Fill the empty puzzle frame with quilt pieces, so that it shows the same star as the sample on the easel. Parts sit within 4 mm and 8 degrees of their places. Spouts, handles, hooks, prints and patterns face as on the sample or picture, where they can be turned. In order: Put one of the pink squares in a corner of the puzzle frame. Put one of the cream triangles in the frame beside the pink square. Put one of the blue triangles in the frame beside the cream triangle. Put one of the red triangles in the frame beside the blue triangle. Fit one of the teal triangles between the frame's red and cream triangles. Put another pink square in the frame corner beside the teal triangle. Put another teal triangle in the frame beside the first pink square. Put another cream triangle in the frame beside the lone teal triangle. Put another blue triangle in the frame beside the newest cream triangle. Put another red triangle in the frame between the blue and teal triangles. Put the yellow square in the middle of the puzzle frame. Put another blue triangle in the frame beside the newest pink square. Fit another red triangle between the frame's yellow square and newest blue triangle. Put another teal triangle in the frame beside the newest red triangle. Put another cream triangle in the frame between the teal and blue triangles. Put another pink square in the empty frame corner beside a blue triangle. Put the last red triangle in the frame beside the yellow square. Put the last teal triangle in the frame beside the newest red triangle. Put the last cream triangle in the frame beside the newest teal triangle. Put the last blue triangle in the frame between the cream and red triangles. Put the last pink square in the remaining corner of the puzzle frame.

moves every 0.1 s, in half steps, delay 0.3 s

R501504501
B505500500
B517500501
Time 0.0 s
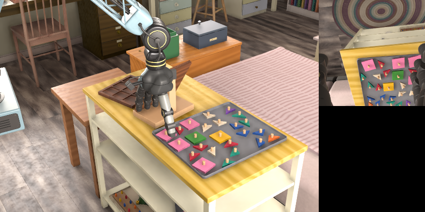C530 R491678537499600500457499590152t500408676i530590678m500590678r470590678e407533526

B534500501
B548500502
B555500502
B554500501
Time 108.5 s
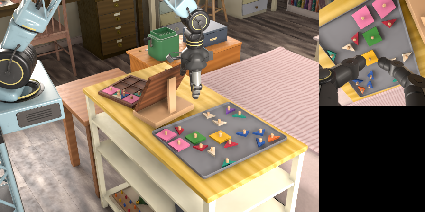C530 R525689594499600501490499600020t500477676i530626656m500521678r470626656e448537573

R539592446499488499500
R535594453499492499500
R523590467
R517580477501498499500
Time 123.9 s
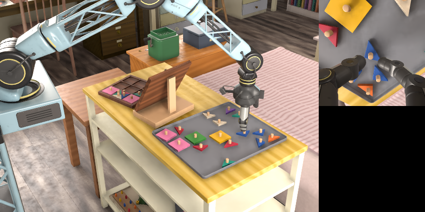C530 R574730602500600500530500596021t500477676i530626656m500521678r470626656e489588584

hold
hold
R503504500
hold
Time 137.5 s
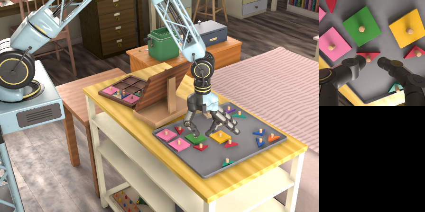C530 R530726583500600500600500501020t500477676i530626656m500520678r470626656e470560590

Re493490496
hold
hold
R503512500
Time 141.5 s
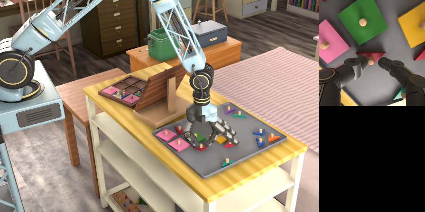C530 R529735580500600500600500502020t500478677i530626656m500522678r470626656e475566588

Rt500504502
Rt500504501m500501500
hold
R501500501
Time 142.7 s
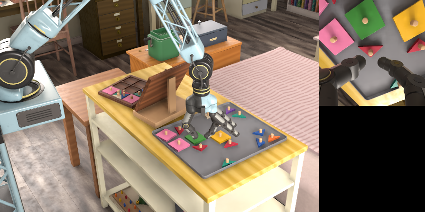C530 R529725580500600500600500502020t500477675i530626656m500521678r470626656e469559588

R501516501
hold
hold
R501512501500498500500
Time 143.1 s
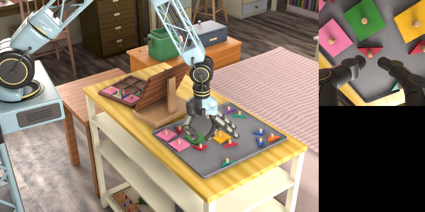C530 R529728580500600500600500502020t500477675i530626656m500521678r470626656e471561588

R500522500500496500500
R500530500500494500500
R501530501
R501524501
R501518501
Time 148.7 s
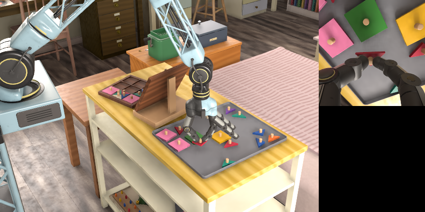C530 R529727581500600500600500505006t500482676i530626656m500511679r470626656e471560587

R537478608
R537492611e486512561
R536502613e491518561
R535508614e492522557
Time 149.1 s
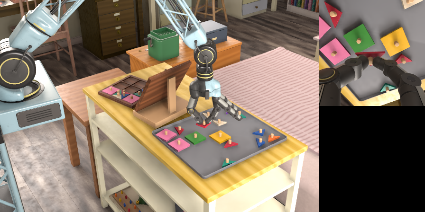C530 R534716596500600500600500505006t500482676i530626656m500511679r470626656e465557597

R533512613e495526554
R530514613e495528554
R529512614e494528552
R525512616501498499500e492528551
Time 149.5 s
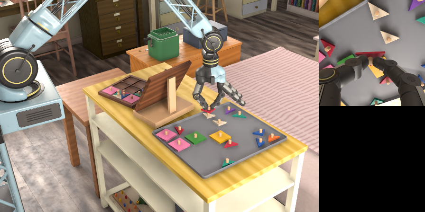C530 R541715619500600499600500505006t500482676i530626656m500511679r470626656e464563610

R519510616501496499500e488526550
R509508617501492499500e484522548
R499506616501488499500e481518546
R484502615501482499500e475508543
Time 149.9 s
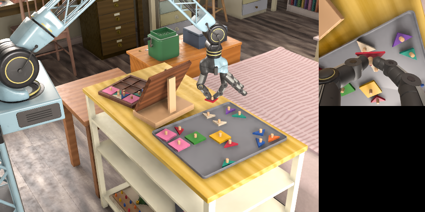C530 R546717643500600499600500505006t500482676i530626656m500511679r470626656e465572622

R467500609500478500500e468498539
R447498601500474500500e460484536
R431500592501472501500e452474532
R418500579503472500500
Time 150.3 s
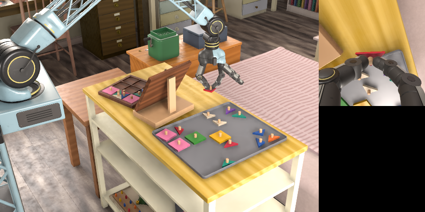C530 R546718666500600500599500513006t500482676i530626656m500511679r470626656e463579633

R409502565501472499500
R400504551500472500500
R393506541499472501500
R390508527499472501500
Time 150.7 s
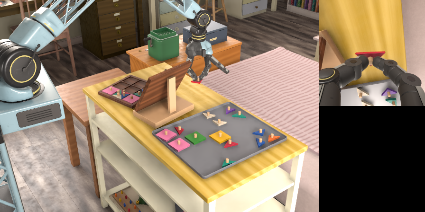C530 R532717686500600500595500532006t500482676i530626656m500511679r470626656e455578641

R387512516500472500500
R387516508501472501500
R387516502500474503500
R388518495499480501500
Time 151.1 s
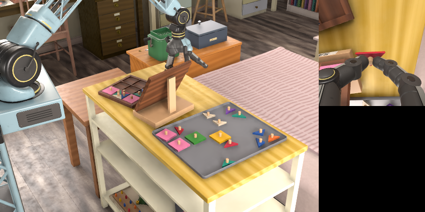C530 R510717694500600500586500551006t500482676i530626656m500511679r470626656e444570644

R391520492499484501500
R404522490499488501500
R419524489
R439524491499498501500
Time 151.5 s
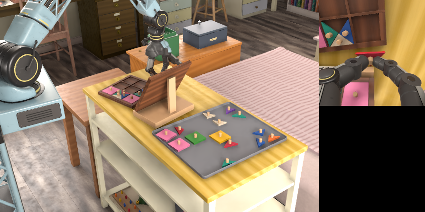C530 R486720695501600500575499566006t500482676i530626656m500511679r470626656e435562644

R457522495
R479518499
R493512499
R501506499501500501500
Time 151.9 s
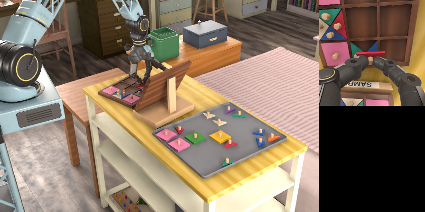C530 R468724692501600500572500570006t500482676i530626656m500511679r470626656e428559646

R503504500
hold
hold
R500512503499502499500
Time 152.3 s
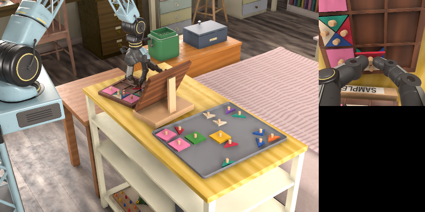C530 R465726692500600500571500570006t500482676i530626656m500511679r470626656e427559647

R500520503
R500524503497502500500
R503520500
R503518500
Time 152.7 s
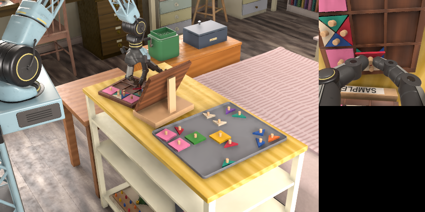C530 R465727692500600500572500570006t500482676i530626656m500511679r470626656e427560647

R501516501
R501516501
R501514501
hold
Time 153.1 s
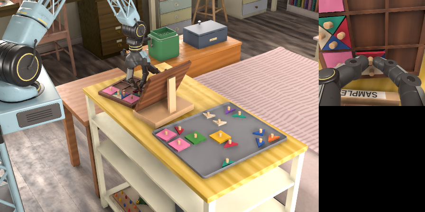C530 R465731692500600499573501569006t500482676i530626656m500511679r470626656e428562650

R501506501503500500500
hold
R503504500501500501500
R501504501
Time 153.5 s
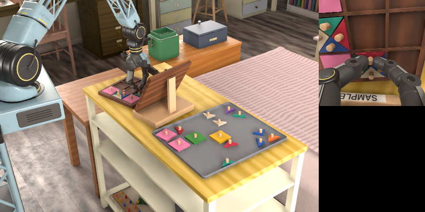C530 R465733692500600499572501569006t500482676i530626656m500511679r470626656e428564651

hold
hold
hold
Rt500490499m500507499
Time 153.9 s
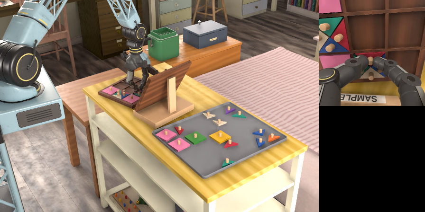C530 R465733692500600500572500569006t500482676i530626656m500511679r470626656e429564650

Rt500487499
Rt500488498m500507499
Rt500494500m500508500
Rt500502500m500504500
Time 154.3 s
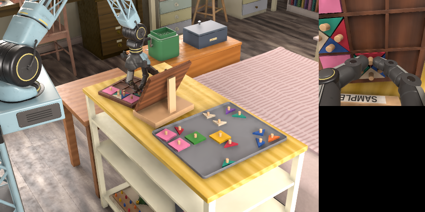C530 R464733692500600500572500569007t500481676i530626656m500512679r470626656e429564650

Rt500506501
hold
hold
Rt500502500
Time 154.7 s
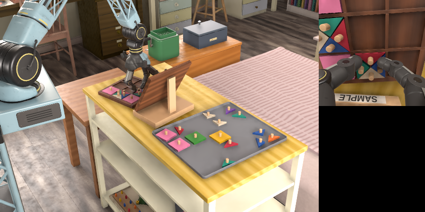C530 R464733692500600500572500569026t500471675i530626656m500521678r470626656e429564650

hold
Rt500501500
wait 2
R503500500
R503494500
R501482501
R503470500
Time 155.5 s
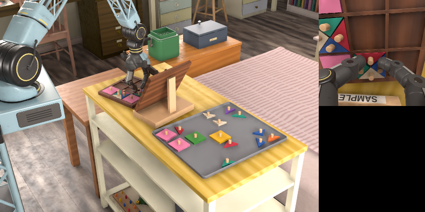C530 R464733692500600500572500569020t500477676i530626656m500521678r470626656e429564650

R513464501
R526466502
R552468506
R577468507
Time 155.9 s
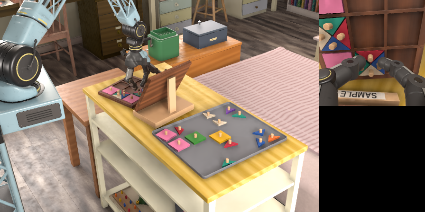C530 R464729692500600500572500569020t500477676i530626656m500521678r470626656e428561648

R598470508
R609476508500502500500
R615480508e534514491
R616486506500502500500e535520492
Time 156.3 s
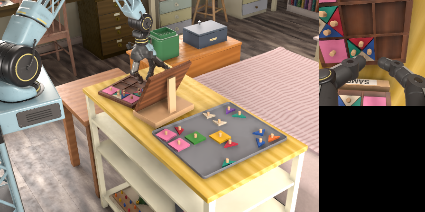C530 R474721693500600500572500569020t500477676i530626656m500521678r470626656e431559644

R616492504500504500500
R616496498
R616500492501504499500
R614506482501504499500
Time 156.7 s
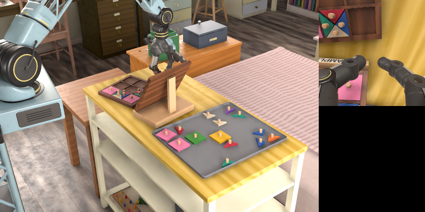C530 R497716695500600500573500568020t500477676i530626656m500521678r470626656e440564643

R611512468501504499500
R605512454500504500500
R595510436500504500500
R584510422501504499500
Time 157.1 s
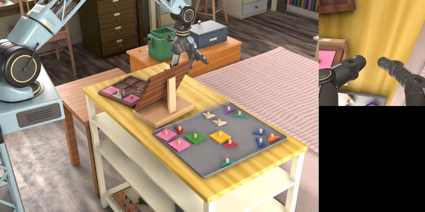C530 R520715693499600500575500566020t500477676i530626656m500521678r470626656e452573640

R569510408500504497500
R555510400500504497500
R542510396500504500500
R533510391500504500500
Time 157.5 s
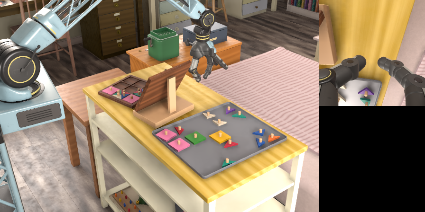C530 R540717681499600500577501564020t500477676i530626656m500521678r470626656e463580633

R525510388500504500500
R516512388500504500500
R512512387
R509514387499504501500
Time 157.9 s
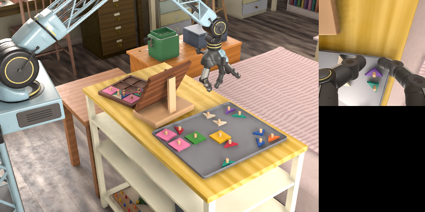C530 R549719659500600500579500562020t500477676i530626656m500521678r470626656e469578622

R505514385
R501516387
R498518387499502499500e500470445
R494518391e501474448
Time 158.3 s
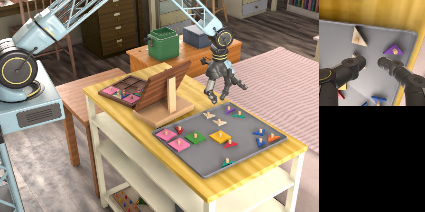C530 R552720636500600501580500560020t500477676i530626656m500521678r470626656e473574610

R491520403e502478449
R493522418e503484453
R495524439
R494524461
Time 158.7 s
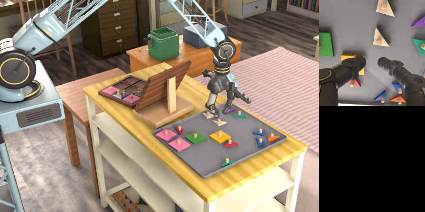C530 R551723612501600500581499559020t500477676i530626656m500521678r470626656e475570599

R497520480
R501514493
hold
hold
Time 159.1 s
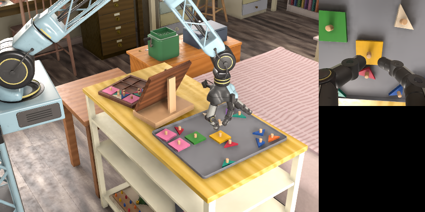C530 R549727598500600500581499559020t500477676i530626656m500521678r470626656e477570591

hold
R503512503
R503522503
R503530503
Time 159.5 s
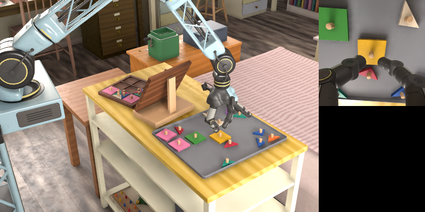C530 R549728597500600500581500559020t500477676i530626656m500521678r470626656e478571591

R503530500
R503526500
R503518500
R503510503
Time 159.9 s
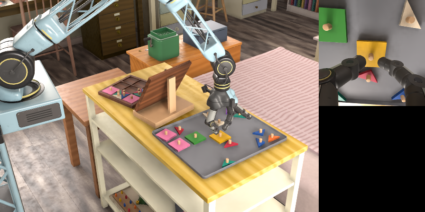C530 R549732598500600500581500559020t500477676i530626656m500521678r470626656e479573591

hold
hold
hold
Rt500506500m500493501
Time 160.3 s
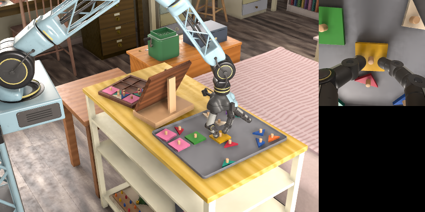C530 R550735598500600500581500559020t500477676i530626656m500521678r470626656e481575591

hold
Rm500492500
Rm500494499
Rm500495499
Rt500502500m500493498
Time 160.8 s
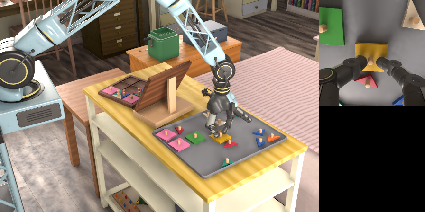C530 R550735598500600500581500559012t500481676i530626656m500516679r470626656e481575591

Rt500504500m500491498
Rt500505500m500489497
Rt500506499m500488496
Rt500507498m500488495
Rt500508496
hold
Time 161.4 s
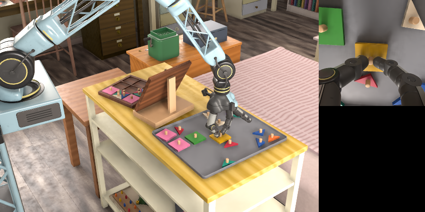C530 R550735598500600500581500559006t500482677i530626656m500512679r470626656e480575591

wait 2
R503500500
R503494500
R501480501
R500466503
R502454513
R503450528
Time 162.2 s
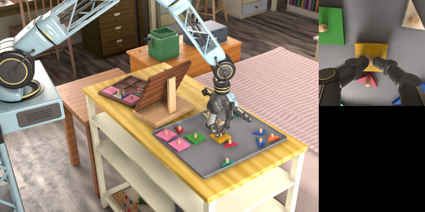C530 R550734598500600500581500559005t500483676i530626656m500511679r470626656e480575591

R507446556
R508448578
R509458597
R510474607
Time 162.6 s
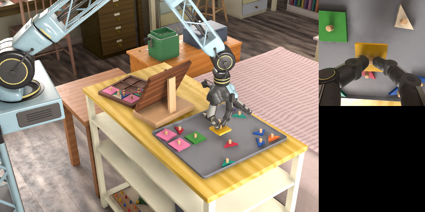C530 R550725600501600500581499559005t500483676i530626656m500511679r470626656e476569592

R508490613
R508498613
R503506615501498501500
R501508615501496501500
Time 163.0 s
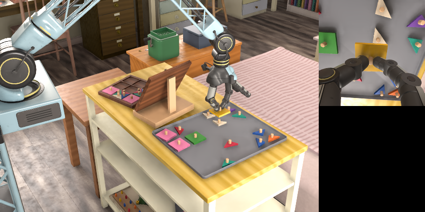C530 R551715619500600500581500559005t500483676i530626656m500511679r470626656e471567602

R495514615500494500500
R491512613501494499500
R482512611501494499500e474510556
R476508608500494500500
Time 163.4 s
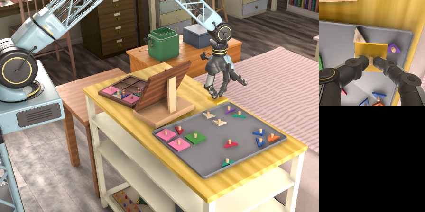C530 R551715642499600500580501560005t500483676i530626656m500511679r470626656e470572613

R465508608500492500500
R457506605501492499500
R444504596501492499500
R434502589500492500500
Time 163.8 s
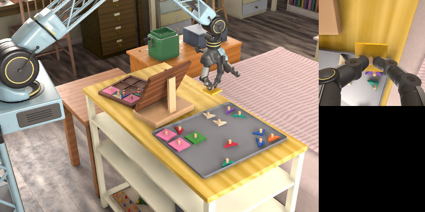C530 R547717665500600500578500563005t500483676i530626656m500511679r470626656e467578626

R421502576500492500500
R412502562501492501500
R402500547501492501500
R397502537500494500500
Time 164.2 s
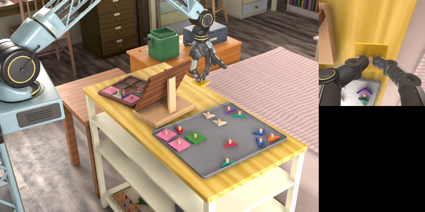C530 R535717685500600500574500567005t500483676i530626656m500511679r470626656e460579636

R393504527500494500500
R390508519500492500500
R390510513500492503500
R388512512500494503500
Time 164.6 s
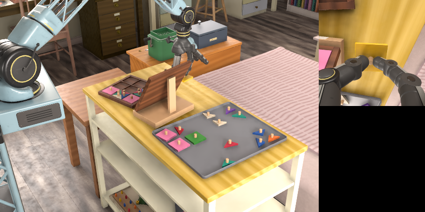C530 R515717696500600500570499571005t500483676i530626656m500511679r470626656e450572641

R391514509499494501500
R391516506500494500500
R393520505
R395522505499498501500
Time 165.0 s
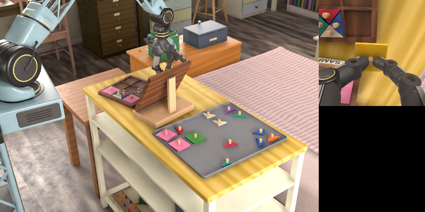C530 R492718699500600501567499575005t500483676i530626656m500511679r470626656e439564644

R408524503499498501500
R422524503
R443522501
R462520502
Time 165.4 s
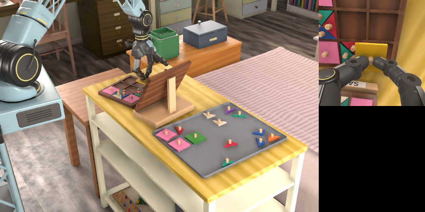C530 R469721700501600501564499577005t500483676i530626656m500511679r470626656e428560647

R480516503
R493512502
hold
R503504500
